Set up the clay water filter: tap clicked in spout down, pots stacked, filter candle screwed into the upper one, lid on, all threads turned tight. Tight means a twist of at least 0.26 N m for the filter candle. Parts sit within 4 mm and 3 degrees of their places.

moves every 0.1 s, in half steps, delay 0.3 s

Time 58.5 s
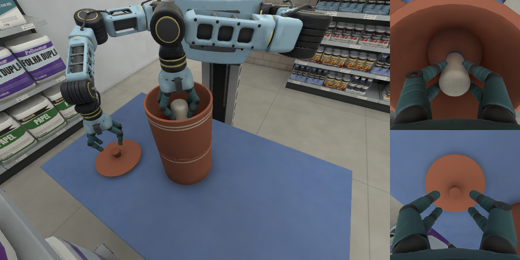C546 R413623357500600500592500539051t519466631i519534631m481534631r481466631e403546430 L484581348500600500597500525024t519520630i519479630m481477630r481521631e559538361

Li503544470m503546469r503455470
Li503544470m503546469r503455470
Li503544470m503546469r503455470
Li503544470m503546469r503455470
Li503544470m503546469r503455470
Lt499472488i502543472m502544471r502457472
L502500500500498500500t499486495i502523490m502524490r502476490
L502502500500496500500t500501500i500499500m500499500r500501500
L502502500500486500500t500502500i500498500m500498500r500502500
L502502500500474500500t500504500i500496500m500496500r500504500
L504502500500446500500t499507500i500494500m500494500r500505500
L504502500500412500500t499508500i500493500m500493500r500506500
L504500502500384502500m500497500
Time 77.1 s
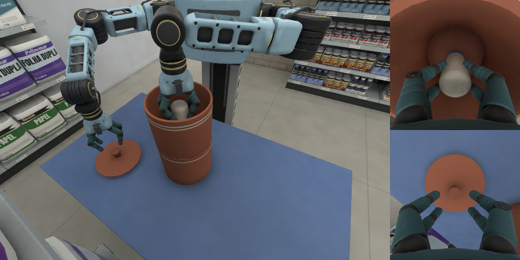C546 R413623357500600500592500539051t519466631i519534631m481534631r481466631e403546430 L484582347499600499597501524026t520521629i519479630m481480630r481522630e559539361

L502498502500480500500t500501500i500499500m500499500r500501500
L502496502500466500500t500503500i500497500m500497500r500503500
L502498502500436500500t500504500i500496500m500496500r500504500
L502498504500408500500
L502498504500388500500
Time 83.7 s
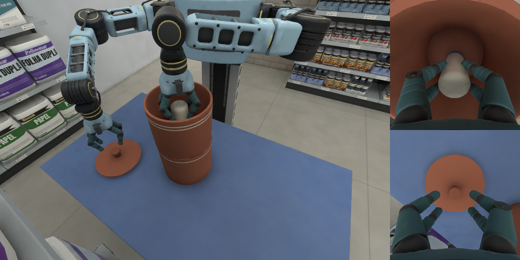C546 R413623357500600500592500539051t519466631i519534631m481534631r481466631e404546430 L484583347499600499597501523023t520518629i519479630m481478630r481521630e559540361

R502516498t500505500i500495500m500495500r500505500 L502512500502502500500t499485494i500525489m500524490r500475489e496532498
R502536496 L502504500502500500500t500501500i500500499m500501500r500501500
R502562494t500505500m500495500r500505500 L502496500502498500500t500502500i500498500m500498500r500502500
R502574496t500505500i500495500m500494500r500505500 L500490502500494498500t500504500i500497500m500496500r500504500
R502564500500500500500t500505500i500495500m500494500r500505500 L502478502500488500500t499509501i500491501m500491501r500508501
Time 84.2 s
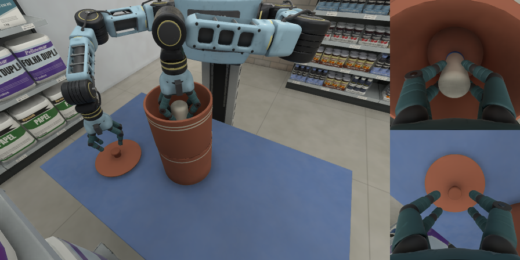C546 R413624357500600500592500539047t519468631i519532631m481532631r481468631e404547430 L484583347499600499597502522025t521518629i519478630m481477630r481522630e559541361

R504542502t500505500m500494500r500505500 L502464502500482500500t499512502i500490501m500489501r500510501
R504518502t500505500i500495500m500494500r500505500 L504434502500472500500t499512502m500494501
Rt500505500i500495500m500494500r500505500 L504408502500464500500t498505501i500497500r500504500e488438514
Rt500505500m500494500r500505500 L502398502500460500500t499501500r500501500e484432518
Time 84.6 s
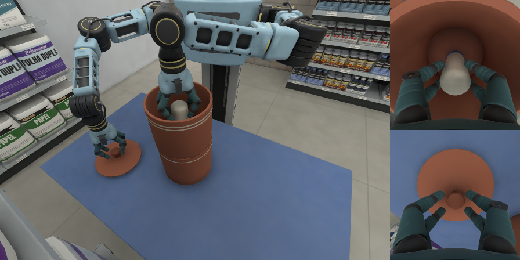C546 R413635356500600500592500539036t519474631i519526631m481526632r481474631e405552428 L484581347499600499596501527038t520526630i519472631m481471631r481528631e558542361

Rt500505500i500496500m500494500r500505500 L502408502500464500500e486432520
Rt500504500i500496500m500494500r500505500 L502440502500476500500
R502500502t500505500i500496500m500494500r500505500 L502468502
Rt500499500i500496500m500497500r500505500
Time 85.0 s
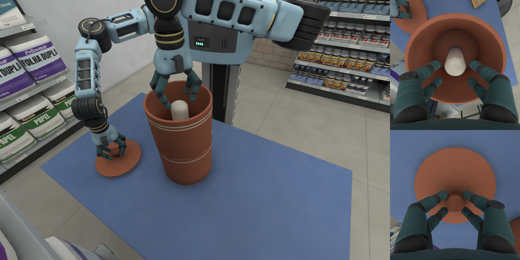C546 R413636356500600500592500539025t519480631i519521631m481519631r481479631e405553427 L484566347499600499589501545050t519534631i519467631m481467631r481534631e557534363

Ri500501500m500499499r500505500
Ri500501500r500505500
Rt500506499i500494498m500492497r500505498
Rt500511497i500486495m500484494r500513494
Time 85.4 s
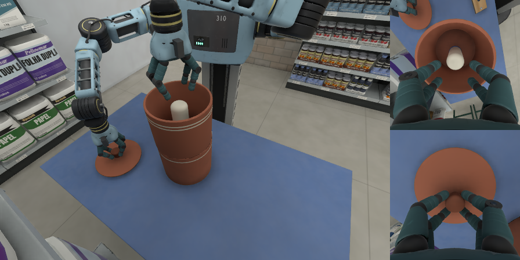C546 R413637356500600500592500539021t519481631i519519631m481516632r481484631e406553427 L484561347499600500585501552050t519533631i519467631m481467631r481534631e555529364

Rt500513496i500481493m500480492r500517492
L504502500
Rt500512495i500482493r500516493
Rt500513494i500480492m500482491r500517492
Rt499515494i500478491m500480490r500519491
Ri500477489m500479489r500519490
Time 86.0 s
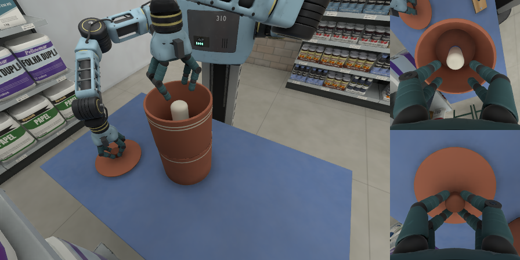C546 R413637356500600500592500539017t519484631i519517630m481512630r481488630e406553427 L484561347499600499585501552050t519533631i519467631m481467631r481534631e555529364

Rt499515494
hold
hold
R504500502
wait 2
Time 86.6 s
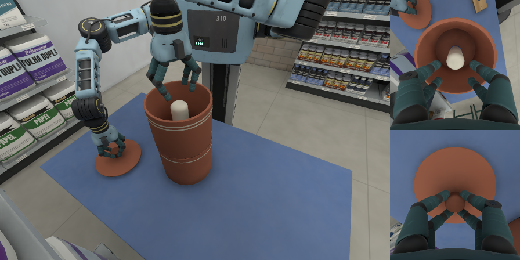C546 R413637356500600500592500539016t519484630i519517630m481511630r481490630e405553427 L484561347499600499585501552050t519533631i519467631m481467631r481534631e556529364

R502488502 L518492496500494500500
R502472502r500517492 L538484489500486500500e530484498
R502436500500498500500 L572472473500472500500e560474497
R504396500 L605462461500460500500e584474497
R506358500498494500500 L633462452500452500500e604474501
R506328502500494500500 L647472448500448500500e608484503
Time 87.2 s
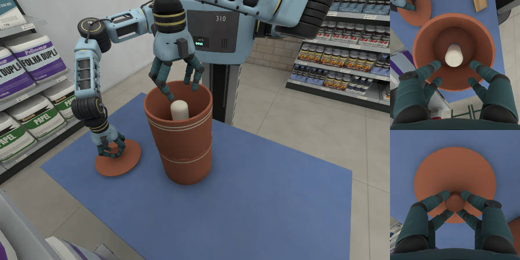C546 R413636357500600500592500539016t519484630i519517630m481510630r481490630e405552428 L486560346500600499584501554050t519533631i519467631m481467631r481534631e557528364

R504316502500492500500i501476489m501482491r501516492 L651488444502446500500e610494507
R502314502500492500500 L649506442502446500500
R504318502500490500500 L645522442502446500500
R508320500500490500500 L635534448500450498500
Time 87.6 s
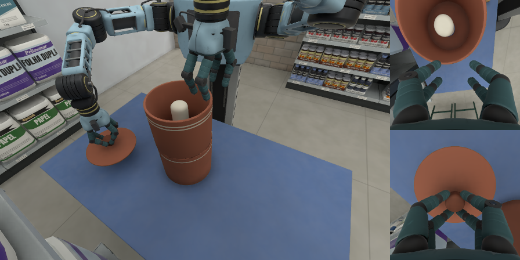C546 R413614356500600500591500542016t520484630i519517630m481509630r481491630e403545431 L507554337499600499565501576050t519533631i519467631m481467631r481534631e574523364

R520322498500490500500 L609534459500460498500
R534326498500490500500 L578528473500472498500
R560336497500490500500e544438473 L544516487500484498500
R582350493500492500500e556436465
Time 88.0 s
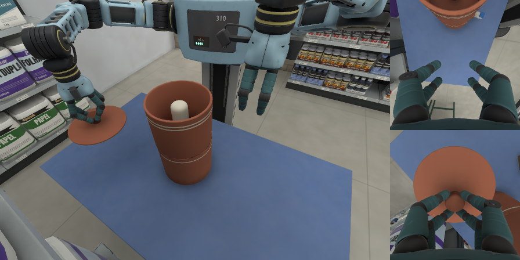C546 R413585356500600500588500547016t520484630i519517630m481509630r481491630e404534433 L531558327499600500539500592050t519533631i519467631m481467631r481534631e592526366

R612376490500492500500t498516493i501476488m501482490r501515492e563444459 L508502502
R632402486500492500500i501477489m501482491r501515493e571452453
R652434484500490500500i501476489m501482491r501515493e573464451
R660456482500490500500e579472449
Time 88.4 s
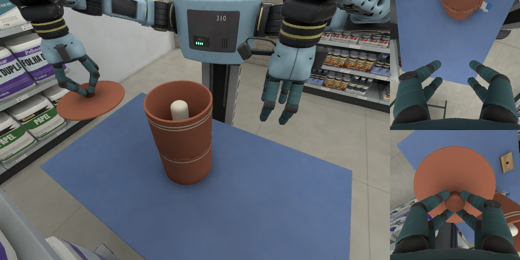C546 R423560355500600500586500551016t520484630i519517630m481509630r481491630e410524430 L538561324500600500530500595050t519533631i519467631m481467631r481534631e598529367

R666476482500490500500i501476489m501482491r501515493e583480449
R666488482500492500500i501476489m501482491r501515493e589488447
R666496484500492500500i501476489m501482491r501515493e597492447
R658500484500492500500i501476488m501482490r501515493e601496453
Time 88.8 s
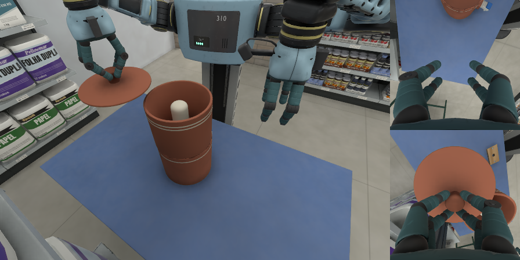C546 R448550352500600500583500556016t519484630i519516631m481509630r481490630e421517422 L538561324500600500530500595050t519533631i519467631m481467631r481534631e598529367

R630504488498492498500i501476488m501482490r501515493
R596506493498494498500i501476488m501482490r501515493
R554504499i501476488m501482490r501515493
Ri501476488m501482490r501515493
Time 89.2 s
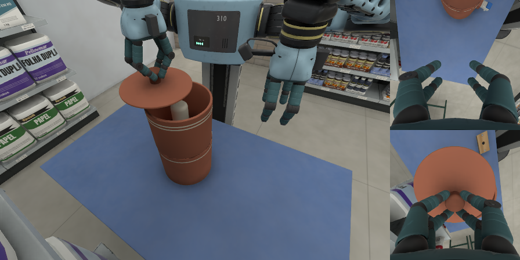C546 R475550348499600501580500560016t519484630i519516631m481509630r481490630e436515414 L538561324500600500530500595050t519533631i519467631m481467631r481534631e598529367

Ri501476488m501482491r502515493
Ri501476488m501482491r502515493 L498498504
R498492504i502476488m502482491r502515493
Ri502476488m502482490r502514493
